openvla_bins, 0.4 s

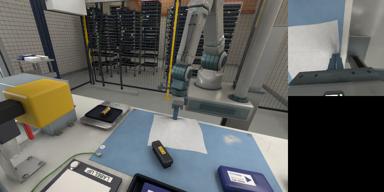R 154 102 653, -3 91 42, 22 -40 89, 2. Camera 379, 2 -91 -42

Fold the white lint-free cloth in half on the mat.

126 119 112 177 133 121 11
